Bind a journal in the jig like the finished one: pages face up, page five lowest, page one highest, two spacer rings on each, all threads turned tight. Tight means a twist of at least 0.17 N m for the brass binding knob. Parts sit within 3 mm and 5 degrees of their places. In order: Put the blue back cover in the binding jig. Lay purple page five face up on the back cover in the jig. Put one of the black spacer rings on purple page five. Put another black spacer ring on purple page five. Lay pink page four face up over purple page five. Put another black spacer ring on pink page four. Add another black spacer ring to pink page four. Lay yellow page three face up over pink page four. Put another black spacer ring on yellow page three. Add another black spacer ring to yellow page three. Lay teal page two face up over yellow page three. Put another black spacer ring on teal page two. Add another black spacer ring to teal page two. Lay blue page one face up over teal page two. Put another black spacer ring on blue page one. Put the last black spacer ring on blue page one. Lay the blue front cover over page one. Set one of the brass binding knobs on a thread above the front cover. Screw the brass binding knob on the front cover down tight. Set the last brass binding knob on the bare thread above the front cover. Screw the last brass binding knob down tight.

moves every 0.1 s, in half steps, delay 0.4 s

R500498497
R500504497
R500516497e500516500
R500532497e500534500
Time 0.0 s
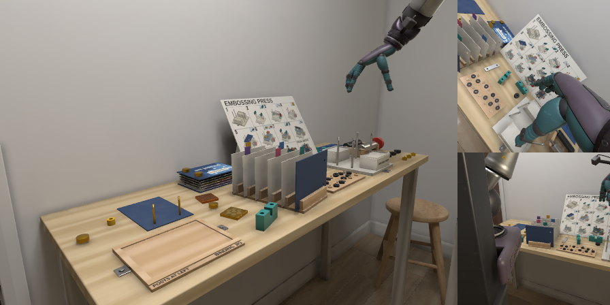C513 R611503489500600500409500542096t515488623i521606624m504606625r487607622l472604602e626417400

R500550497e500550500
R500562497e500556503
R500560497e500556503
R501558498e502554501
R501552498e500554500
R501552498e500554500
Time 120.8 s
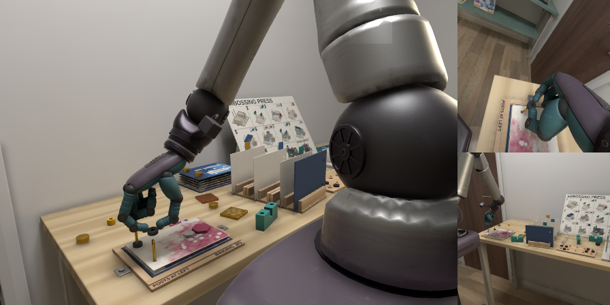C513 R465559362503599483407496465004t517533606i518559608m506544568r490541561l479540555e528438354

R503544499
R503544499
R503532499
hold
hold
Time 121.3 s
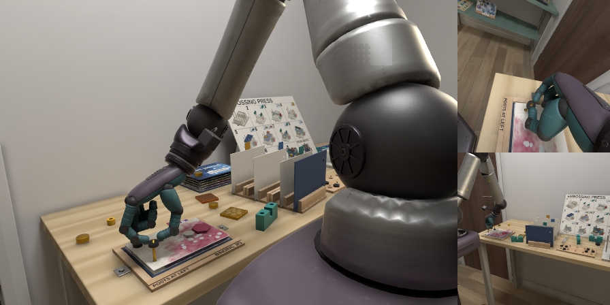C513 R465567362503597478407495465004t517532607i518559608m506544568r490541561l479540555e525444364

hold
hold
Rt500501499i500498499
Rt500500501i500499500
Rt500498500i500502500
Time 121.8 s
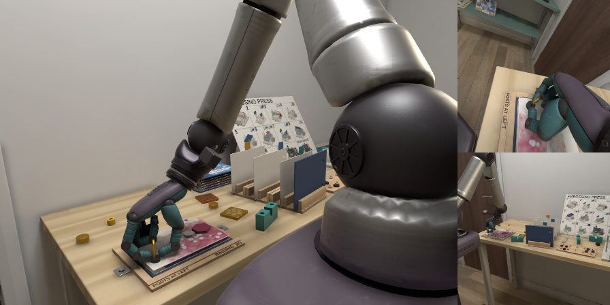C513 R465572362503598478406495465004t517532607i518559608m506544568r490541561l479540555e525446368

Rt500495500i500505500
Rt500495500i499507500m500500502r500500501l500500501
Rt500497500m500500504r500500502l500499502
Rm500500504r500499503l500499503
Rm500500503r500499503
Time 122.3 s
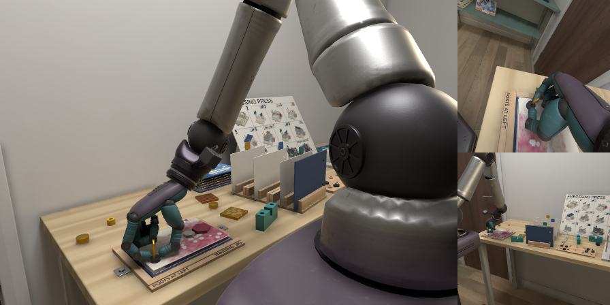C513 R465572362503598478407495465005t517532607i518559608m506544568r490541561l479540555e525446368

R500488500m500500502l500500502
R500466500r500500502
R501444498m500500501
R503426499
R503424499
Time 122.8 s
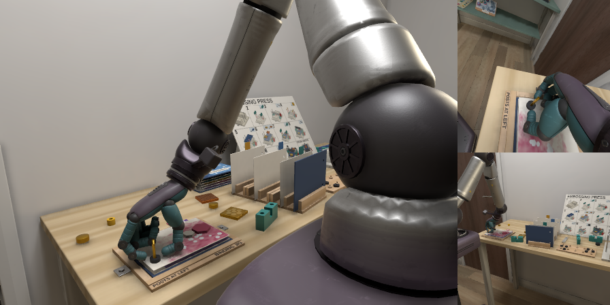C513 R465572362503598478407495465012t517527607i517566608m506543573r491540564l478539558e525446368

R503428499
R503446499
R501468498
hold
hold
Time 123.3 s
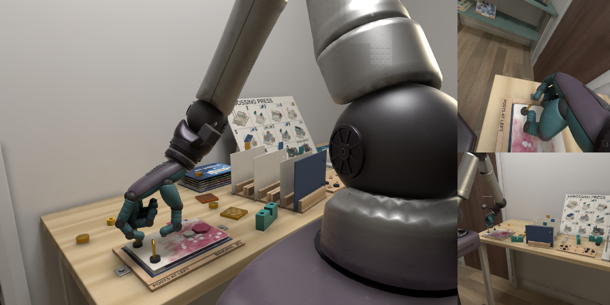C513 R465561362503598478407495465013t517527607i517566608m506543574r491540566l478539559e527440358

R502498501
hold
hold
Rt500498504i500504506m500500505
Rt501488513i500516515m499505523
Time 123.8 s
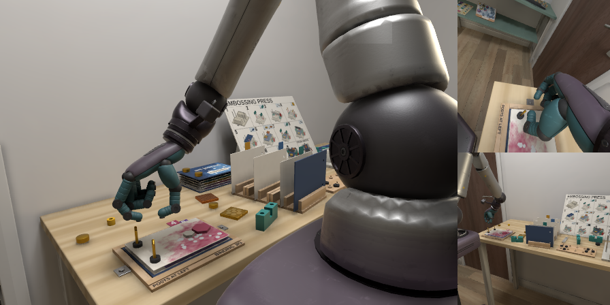C513 R465554362503598478407495465013t517527607i517566608m506543574r491540566l478539559e529436352

Rt501475517i502529516m498528544
Rt499469511i503529508m498552542
Rt499474502i506520500m499554523
Rt497486499m503532505
Rt498494499i503504499m502515500
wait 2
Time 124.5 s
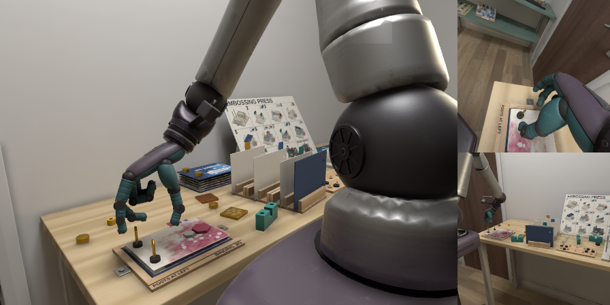C513 R465554362503598478407495465066t518502625i519596626m504570620r491540566l478539559e529436352

R505490510501494498500t500506501i500492501m500493500
R509482524504486495500t500511501i500484501m500488500
R514478542505474491500t500514501i500486501m500488500
R520482557506464487500t500512500i500488500m500488500
R523486568505458485500t500511500i500488500m500488500
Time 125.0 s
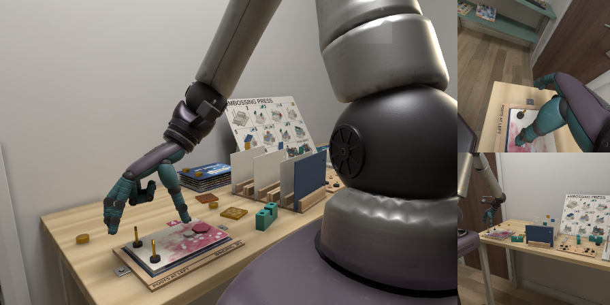C513 R465554362503598478407495465096t515488623i523606624m506606625r491540566l478539559e529436352

R526490573505456483500t500512500i500489500m500488500
R525492575508454481500t500512500i500488500m500488500e465526537
R526494573508454481500t500510500i500488500m500488500e464528535
R526494573508454481500t500510500i500488500m500488500
R526494573508454481500t500509500i500488500m500488500
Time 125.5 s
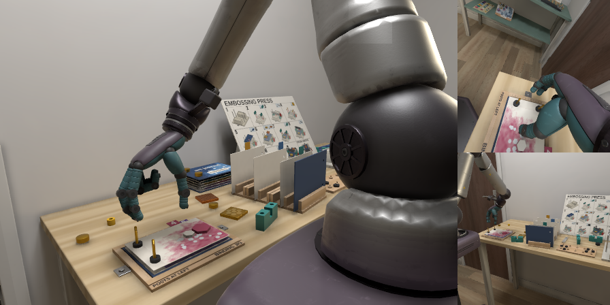C513 R468551371513598483415502448064t515506624i523584625m506587625r491540566l478539559e527438354

R524496572508456481500t500510500i500494500m500489500
R522500572508456480500t500510500i500496500m500495500
R522504570508456480500t500502499i500497499m500499499
R522506570507456479500t500503499i500496499m500497499r499500498l501500499
R523510568507456479500i500499500m500499500r499500500l501500500
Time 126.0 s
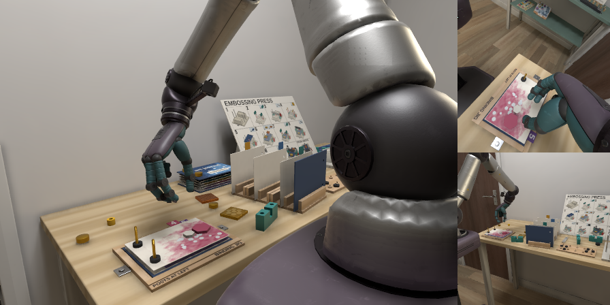C513 R474550387530595495438515423028t515523625i523565626m506567626r491540566l478539559e520444362

R526514565507456477500t500505500i500499500m500498500r500500498l500500499
R529514563507456477500r500501498l500500498
R532512560507456477500r500500497
R530506558507456477500t500499500i500502500m501501500r500500502l500500502
R530502553507458477500r500500502l500500502
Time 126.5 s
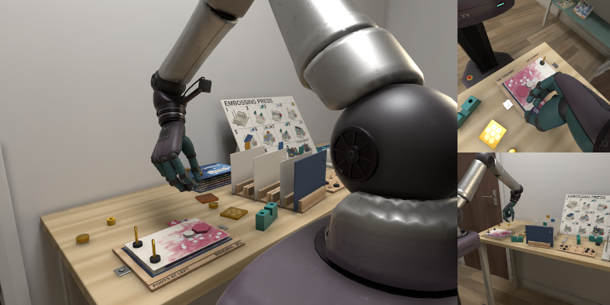C513 R479550403542590511468526409014t515531624i523559625m506560625r490540565l479539559e513451369

R526498550506460475500r500500502
R523496547503460471500r500500501l501500501
R518492543501462469500
R517488541500462466500
R513486538500464466500
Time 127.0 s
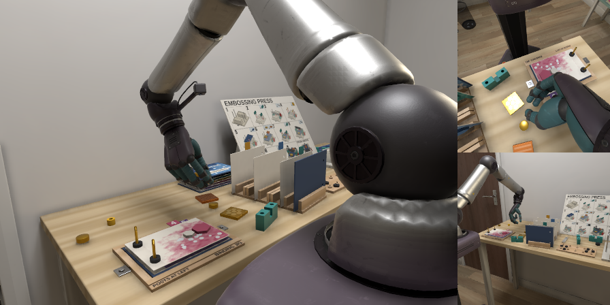C513 R485552417550581530503533406012t515534624i523560625m507561625r490540565l478539559e506457373

R512486535498464466500
R510484535496466465500
R511484533494466465500
R509482532494466465500
R509482532492466464500
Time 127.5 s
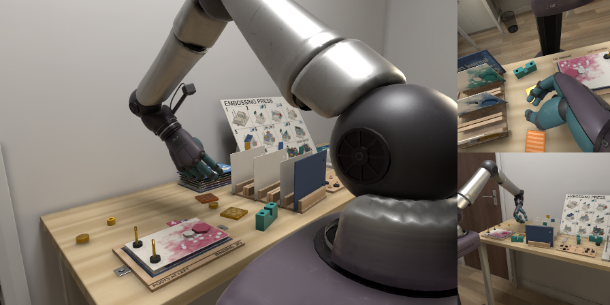C513 R489550427556569546536529411013t515533624i523561625m507561625r490540566l479539560e499463374

R509482532492466466500
R511486533491468468500
R517496533493476475500
R522504532497486484500
R518508522499492491500
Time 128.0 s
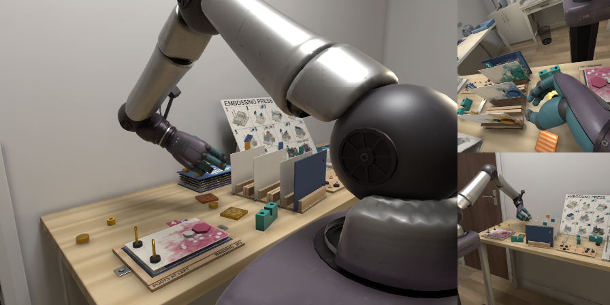C513 R491547435559557558563513423013t515533624i523561625m507561625r490540566l479539560e492468373

hold
hold
hold
R503498499
hold
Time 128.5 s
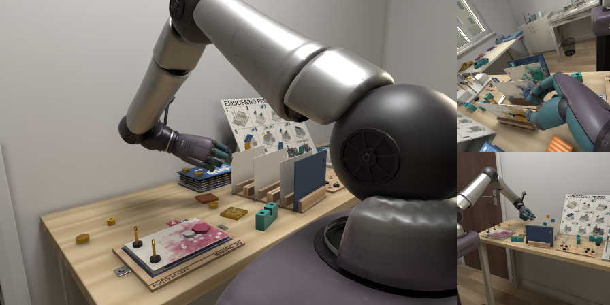C513 R494546442558550565575498434013t515533624i523561625m507561625r490540566l479539560e490471374

hold
R508506509499502502500
R513514519
R519520527
R521522527
R523520526
R522518524
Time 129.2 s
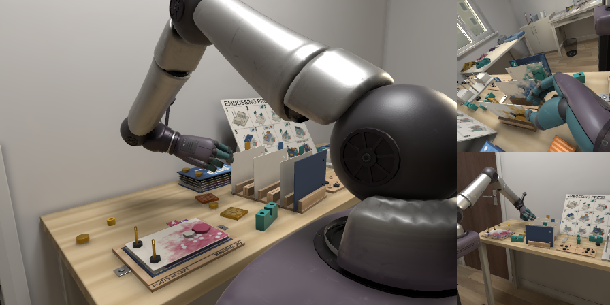C513 R494546442558550565576498434013t515533624i523561625m507561625r490540566l479539560e490471374

R516512515
hold
hold
hold
Rt500504500i500496500m500496500
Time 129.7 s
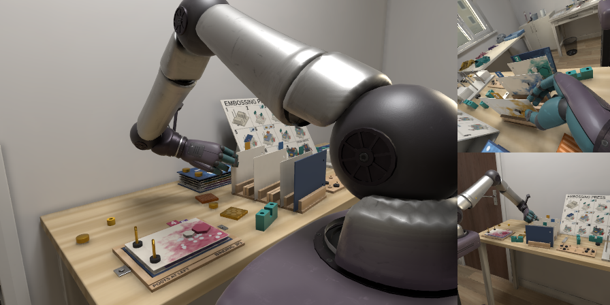C513 R498550448558550564575498434013t515533624i523561625m507561625r490540566l479539560e490475378

hold
Ri500496500m500496500
Rt500503500i500496500m500495500
Rt500503500i500496500
Rt500503500i500495500m499500500
R502496501t500503501i500501500
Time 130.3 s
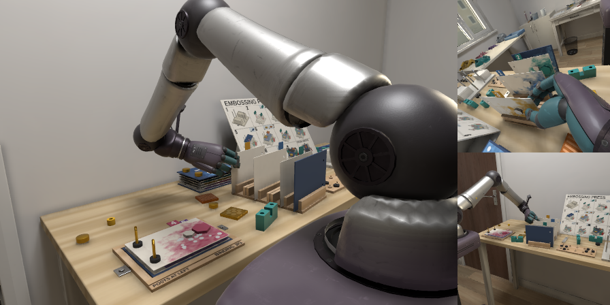C513 R499551449558550564575498434007t515536624i524558625m507558625r490540566l479539560e491476378

R502476501t499503501i500501500
R500452500502500501500t500502499i499496499m500498499
R501434498506502502500t501510495i498491497m500493497r500500498l500500498
R501430496510504501500t502518491i497488495m500490495r500500497
R501444496522508503500t503520490i497488495m499490495r500500497l501500497
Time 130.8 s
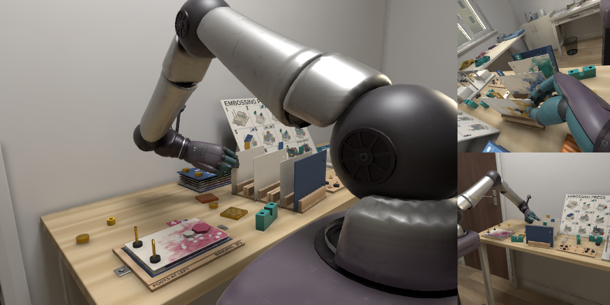C513 R499551449558550564575498434000t516540624i524555626m506556625r490540566l479539560e491476378

R502462492532512504500t503520491r500500497
R505476491540516506500r500500497l501500498
R505482491544518507500r500500497l500500498
R505484491546518508500t503512495i499492497m500495498r500500497l500500498
R503486490546518508500t501506498i500496499m501497499l500500498
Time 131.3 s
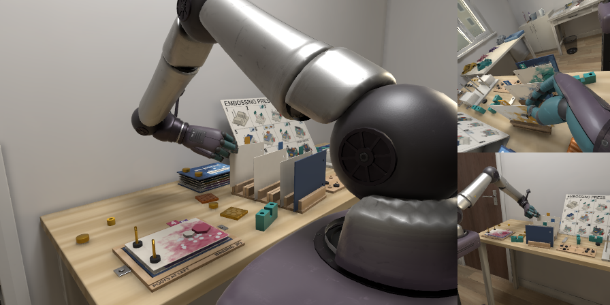C513 R499540449559547566574502433000t515542623i523552625m506554624r490540563l479539557e492470375

R504486489543520509500r500501497l500501498
R504486489543520509500t501507497i499494498m500496498l500501498
R502486488543520511500t501509497l500501498
R502488488543522511500t501510496r499501499
R502488486543522511500i498494497m500495498l500501499
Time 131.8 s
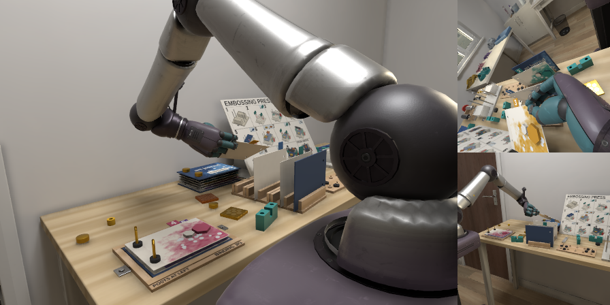C513 R500535448565529570564528429000t515545622i523551625m506553624r490540559l479539554e491468373

R502488486540524512500t501510496r500501499
R501486484540524514500t501511496r500502499
R499486483540526514500t501511495i498493497
R500486481540526514500t501512495m499494497
R498488479538526514500
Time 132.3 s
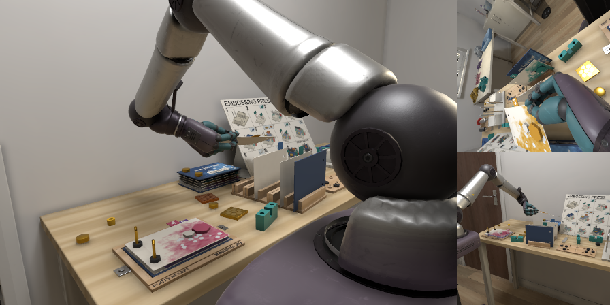C513 R500532445575511565549556433000t515545623i524551625m506553624r490541557l478541551e490467370

R498490474535528515500
R496490472535528515500t502512495i497492497
R494490467535532515500t502513494
R493490462533532514500m500493497
R491492455531534514500
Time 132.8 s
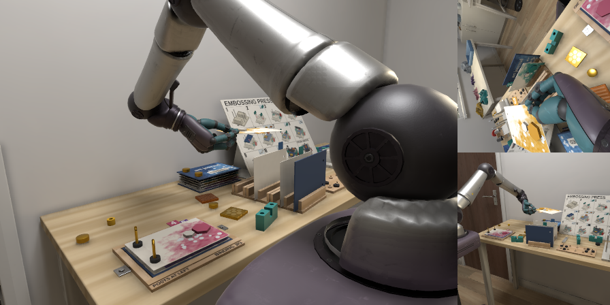C513 R500529440586503552531578445000t515545622i524551625m506553625r490543556l478542551e490465368

R490494451529536513500t502513494i498491496
R488498444527538513500t502514494
R487502441526540510500
R485506441525542508500t502515493
R485510441523542507500i497491496m500492496
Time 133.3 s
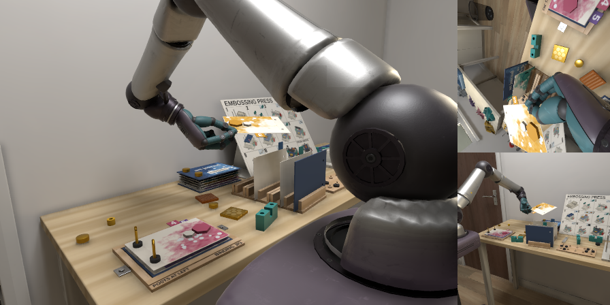C513 R499527432595502531511592461000t515546622i523551625m506553625r490543556l478542551e491461365

R487514446522544505500t502516493
R488516450522544505500i497490496
R490518459524544505500
R492520466524542505500
R494522473522542505500
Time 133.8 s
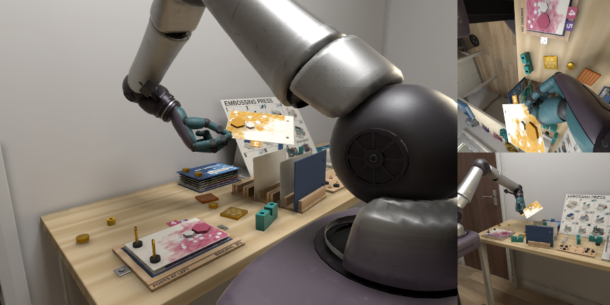C513 R496528419600505503495598478000t515546622i523550625m506553625r490543556l478542551e490459363

R496524478521544507500
R497524484519544508500
R497522489517546507500
R499520491514546509500
R498520493510546507500t503517492
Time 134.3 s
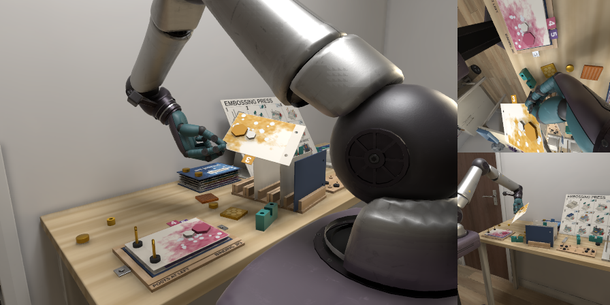C513 R493532410597510476489599495000t515546622i523551625m506553625r490543556l478542551e490459362

R498520493508548509500
R497518495506548508500
R495518494504548508500
R495516494501548509500
R495516494500548508500
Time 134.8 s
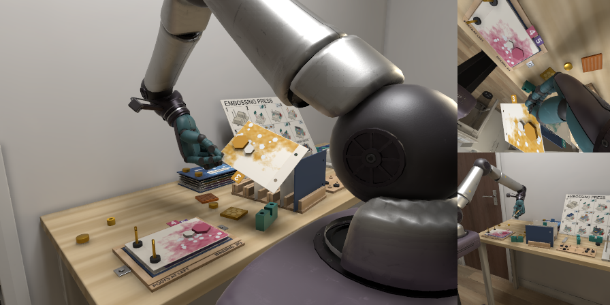C513 R492538407583519447485598512000t515546622i523551625m506553625r490543556l478542551e492459365

R495514494498548506500
R494514494496548505500
R494514492497548503500
R494514492495548503500
R494512492496548501500
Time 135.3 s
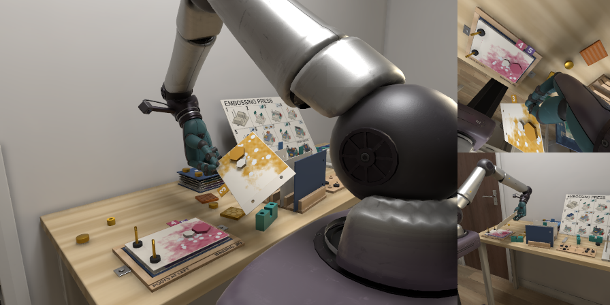C513 R490542405559525423485597519000t515546622i523551625m506553625r490543556l478542551e496460369

R492512491494548500500
R493512489492548498500
R493514489490548497500
R493514489489548495500
R493514489490548493500
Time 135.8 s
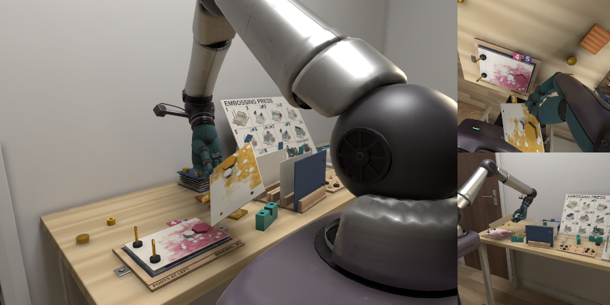C513 R487545403528523407489597521000t515546622i523551625m506553625r490543556l478542551e500461373

R491514487490546491500
R493516487488544490500
R493518489488540490500
R494526492492528491500
R495532494495518494500
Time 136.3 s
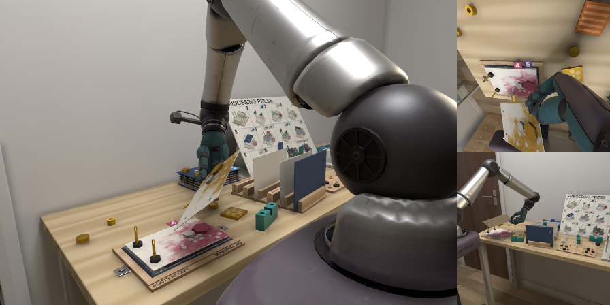C513 R483548401495517402499599517000t515546622i523551625m506553625r490543556l478542551e503461375

R499526496
hold
hold
hold
hold
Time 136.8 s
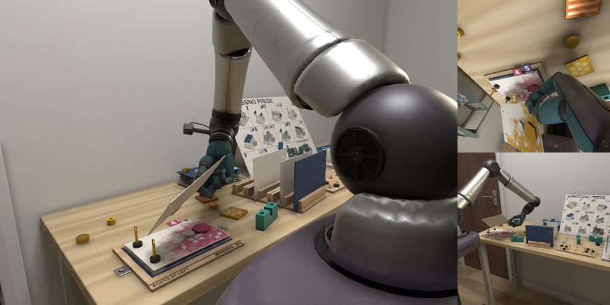C513 R481552399471512405509599509000t515546622i523551625m506553625r490543556l478542551e504462376

R501484498
R500468500503500503500
R499454502507500511500
R499452504512502516500
R498456506514504521500
R496460505516504524500
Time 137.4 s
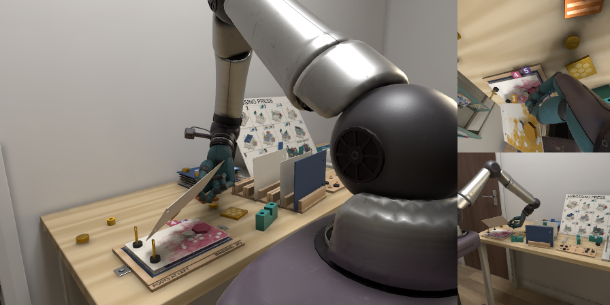C513 R481554399469511405510599509000t515546622i523551625m506553625r490543556l478542551e504463377

R496464505516504524500
R497466503516504524500
R497470503516504522500
R497472503516504522500
R497478501518502522500
